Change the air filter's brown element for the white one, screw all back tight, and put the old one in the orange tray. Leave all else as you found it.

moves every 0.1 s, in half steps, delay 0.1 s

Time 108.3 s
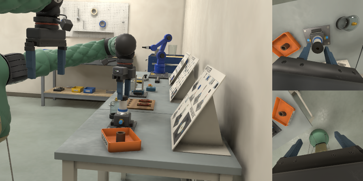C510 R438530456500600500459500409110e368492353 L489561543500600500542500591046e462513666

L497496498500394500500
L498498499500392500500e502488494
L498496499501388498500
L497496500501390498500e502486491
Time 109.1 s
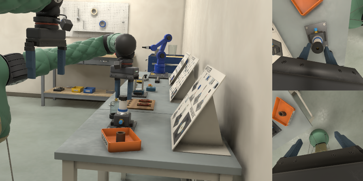C510 R438529456500600500459500409110e368493353 L489562543500600500408500540046e461507666

L497498500500388500500
L496496499500390500500e502484491
L496496499500392500500
L498496499500390500500e502484491
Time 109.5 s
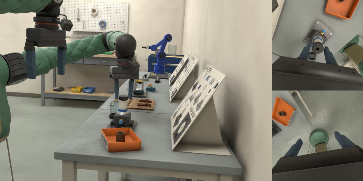C510 R438530456500600500459500409110e368493353 L489561543500600500409500459046e460504666

L498498499500388500500
L498496499500390500500e502486491
L497498500500392500500
L497496500501390498500e500482490
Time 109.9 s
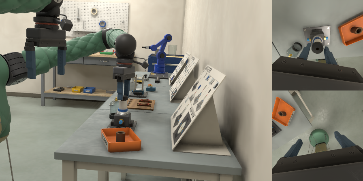C510 R438530456500600500459500409110e368493353 L489562543500600500469500405046e459500665

L497498500500390500500
L498496499500390500500e500480490
L498496499500390500500
L498496499500388500500e500480490
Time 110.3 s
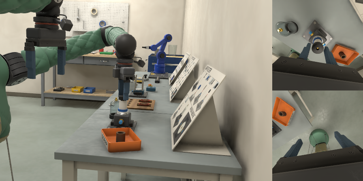C510 R438530456500600500459500409110e368493353 L489562543500600500549500413046e457496665

L497498500500400500500
L497496500501420498500e501484488
L497496500501448498500
L498496499500476500500
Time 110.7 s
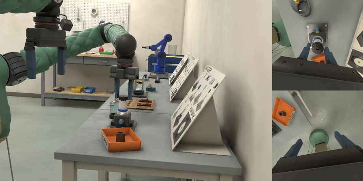C510 R438530456500600500459500409110e368493353 L489561543500600500595500469046e456492664

hold
hold
L497498500498502499460
L497498500498502499460
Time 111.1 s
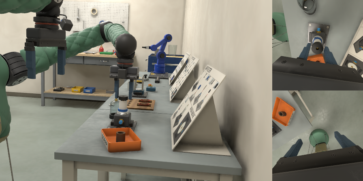C510 R438530456500600500459500409110e368493353 L490561543500600500598500479046e456492664

L497496500500500500460
L498496499501500498463
hold
L498496499500500500500
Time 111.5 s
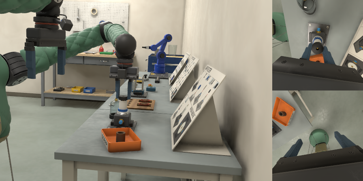C510 R438530456500600500459500409110e368493353 L489562543500600500598500479036e456492664

L498496499500514500500
L498496499500540500500e509506492
L498496499500568500500
L498496499500592500500e512514494
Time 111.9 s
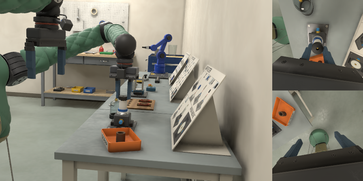C510 R438530456500600500459500409110e368493353 L489562543500600500594500465036e456493664

L498496499500604500500
L498496499500610500500
L498496499500610500500e514522495
L497496500500612500500
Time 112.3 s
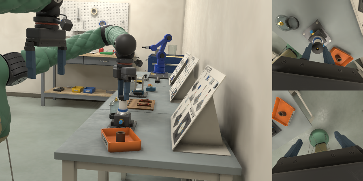C510 R438530456500600500459500409110e368493353 L490562543500600500545500411036e457497665

L497496500500612500500e512518494
L497496500500610500500
L497496500500608500500e512516491
L497496500501610498500
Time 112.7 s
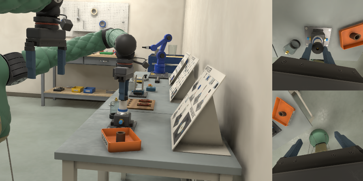C510 R438530456500600500459500409110e368492353 L490562543500600500464500407036e459501666

L497496500501610498500e511516496
L497496500500612500500
L497496500500612500500e510516493
L497496500501612498500
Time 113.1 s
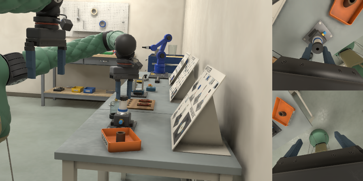C510 R438529456500600500459500409110e368492353 L489562543500600500407500463036e460504666

L497496500501608498500e510514493
L497496500500610500500
L497496500500610500500e510514493
L497496500500610500500
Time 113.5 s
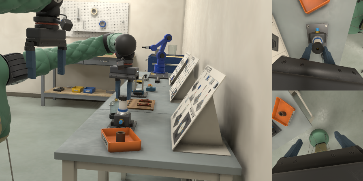C510 R438529456500600500459500409110e368493353 L489562543500600500411500545036e461508666

L497496500500610500500e510516493
L499496502500612500500
L500496500500610500500e509514494
L498496499500608500500
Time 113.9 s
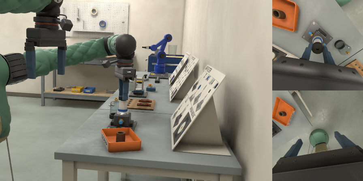C510 R438530456500600500459500409110e368493353 L489562543500600500474500597036e462511666

L498496499500598500500e509514494
L498496499500582500500
L498496499498554499500
L498496499498524499500e504500495
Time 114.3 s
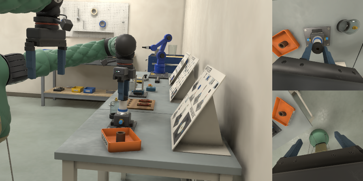C510 R438530456500600500459500409110e368493353 L489562543500600500544500590036e462514666

L498496499500506500500
hold
hold
L498496499500500500510
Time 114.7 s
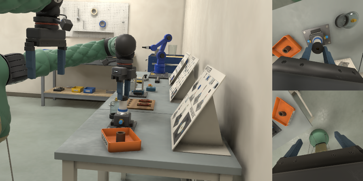C510 R438530456500600500459500409110e368493353 L489562543500600500554500584036e462513666

hold
hold
hold
L497496500500484500500
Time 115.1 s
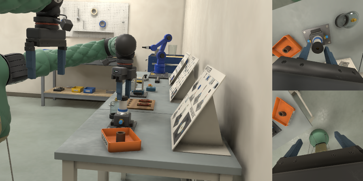C510 R439530456500600500459500409110e368493353 L490562543500600500554500584046e462513666

L497496500500460500500
L497498500500432500500
L498498499500408500500e502490494
L498496499500394500500
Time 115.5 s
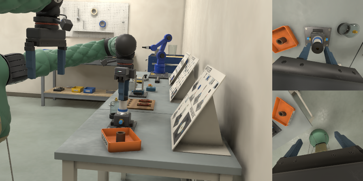C510 R438530456500600500459500409110e368493353 L489562543500600500519500598046e462513666

L497496498501388498500e502486494
L497496500501390498500
L497496500500390500500e501488496
L498498499500388500500
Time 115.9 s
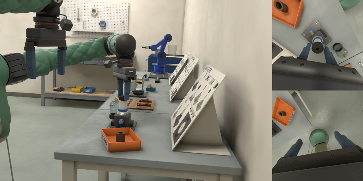C510 R438530456500600500459500409110e368493353 L489562543500600500441500581046e461510666

L498496499500388500500e502484491
L498498499500390500500
L498496499500392500500e502486491
L497498500500390500500
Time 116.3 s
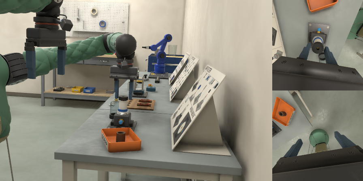C510 R438530456500600500459500409110e368493353 L490562543500600500401500511046e460507666

L496496499500388500500e502484491
L496496499500390500500
L498496499500390500500e502482487
L498498499500388500500
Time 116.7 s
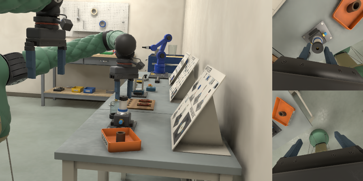C510 R438530456500600500459500409110e368492353 L489562543500600500425500433046e459503666

L498496499500388500500e502486491
L497498500500390500500
L497496500500390500500e500480490
L497496500500392500500
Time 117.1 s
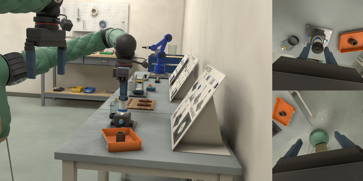C510 R438530456500600500459500409110e368493353 L489562543500600500500500400046e458500665

L497496500500390500500e498478489
L498498499500388500500
L498496499501390498500
L497498500501400498500e501484488
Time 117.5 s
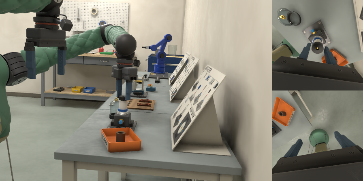C510 R438530456500600500459500409110e368493353 L490562543500600500574500433046e457495665

L497498500500422500500
L498496499500448500500
L498496499500476500500
hold
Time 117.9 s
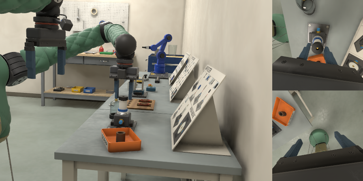C510 R438530456500600500459500409110e368493353 L490562543500600500598500478046e456492664

hold
L497498500500502500460
L497496500500500500460
L497496500500500500460
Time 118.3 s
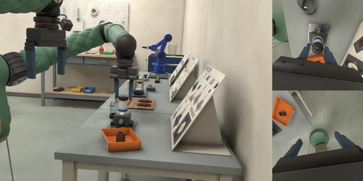C510 R438530456500600500459500409110e368493353 L489562543500600500598500479046e456492664

L498496499498500499460
L498498499500500500490
L498498499500500500490
L498498499500514500490e506498492
L498498499500540500500
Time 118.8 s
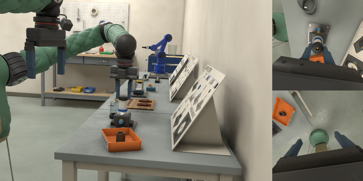C510 R438529456500600500459500409110e368493353 L489562543500600500598500479036e456492664

L498498499500570500500
L498498499500594500500e512518497
L498498499500606500500
L498498499500612500500e512518497
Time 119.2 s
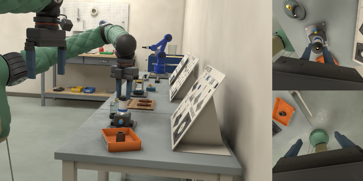C510 R438530456500600500459500409110e368493353 L489562543500600500578500437036e457494664

L498498499500610500500
L498498499500610500500
L497498500500610500500e511518496
L497498500500610500500
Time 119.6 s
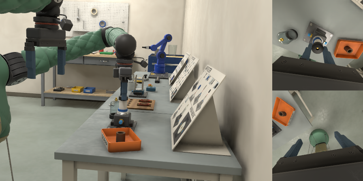C510 R438530456500600500459500409110e368493353 L490562543500600500504500400036e458499665

L497498500500612500500
L497498500500608500500e511518496
L497498500500610500500
L497498500500612500500e510516493
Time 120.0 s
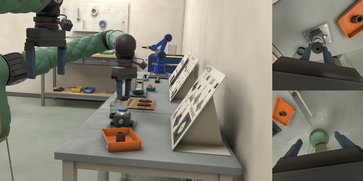C510 R438530456500600500459500409110e368493353 L490562543500600500430500429036e459503666

L497498500500612500500
L497498500500610500500e510518493
L497498500500610500500
L497498500502610501500e512514491
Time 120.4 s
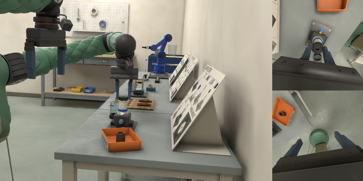C510 R438530456500600500459500409110e368493353 L489562543500600500400500505036e460506666

L497498500502612501500
L497498500500612500500e509516494
L497498500500612500500
L497498500502610501500e510514493
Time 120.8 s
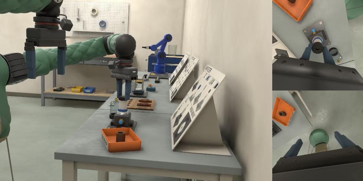C510 R438530456500600500459500409110e368493353 L489562543500600500437500577036e461509666

L498498499500612500500
L498498499500610500500e509514494
L498498499500600500500
L498498499500582500500
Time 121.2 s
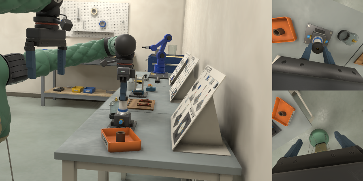C510 R438530456500600500459500409110e368493353 L489562543500600500514500599036e462512666

L498498499500554500500
Le506500492
L498498499501504498500
hold
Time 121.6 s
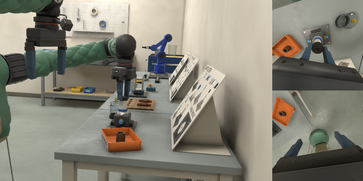C510 R438530456500600500459500409110e368493353 L489562543500600500554500584036e462514666

hold
L498498499500500500510
L498498499500500500509
hold
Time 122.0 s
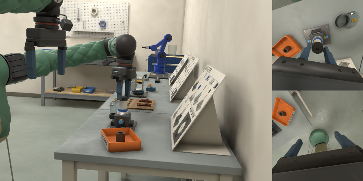C510 R438530456500600500459500409110e368493353 L489562543500600500554501584046e462514666

hold
L497496500501486498500
L497496500501460498500
L497496500500432500500e503492492
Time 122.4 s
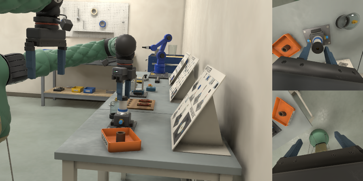C510 R438530456500600500459500409110e368493353 L489562543500600500547500588045e462514666

L498496499500408500500
L498496499500394500500e502488494
L498498499500390500500
L497496500500390500500e501490496
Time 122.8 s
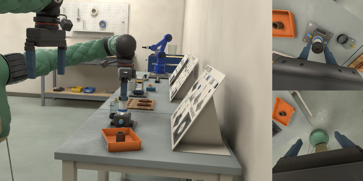C510 R438530456500600500459500409110e368492353 L490562543500600500478500597045e462511666

L497498500500392500500
L498498499500392500500e503486490
L498496499500390500500
L496496499500390500500e502484491
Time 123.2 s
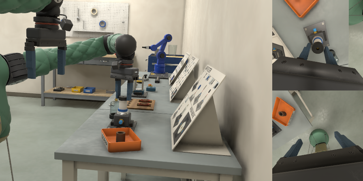C510 R438529456500600500459500409110e368493353 L490562543500600500413500549045e461509666

L496496499500390500500
L498496499501390498500e503486490
L498498499500390500500
L498496499500390500500e502484491
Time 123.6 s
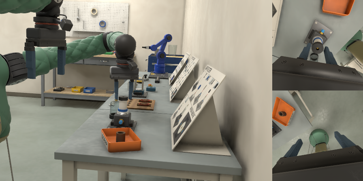C510 R438530456500600500459500409110e368493353 L489562543500600500405500468045e460505666

L497496500500392500500
L497496500500392500500e502484491
L497498500500388500500
L498496499500388500500e500480490
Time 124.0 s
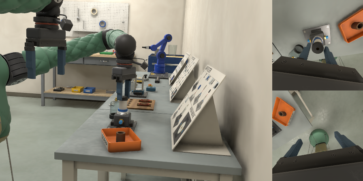C510 R438530456500600500459500409110e368493353 L489562543500600500459500409045e459502666

L498498499500390500500
L498496499500392500500e501482488
L497496500500388500500
L497496500500388500500e500482490
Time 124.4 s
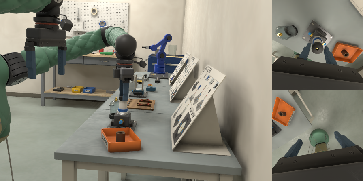C510 R438530456500600500459500409110e368493353 L490562543500600500540500408045e458498665

L497498500500390500500
L498496499501402498500e500480490
L498498499501418498500
L498496499498446499500
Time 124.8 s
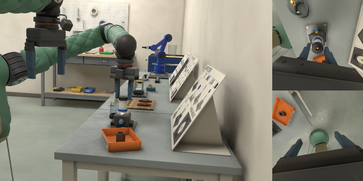C510 R438530456500600500459500409110e368493353 L490562543500600500593500462045e456493664

L497496500498476499500
hold
hold
L498498499500500500460
L498498499500500500460
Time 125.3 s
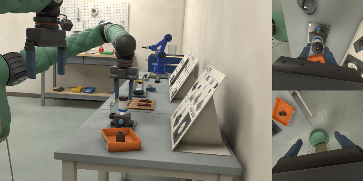C510 R438530456500600500459500409110e368493353 L489562543500600500598500479045e456493664

L497498500500500500460
L498496499500500500463
hold
hold
L498496499500510500500
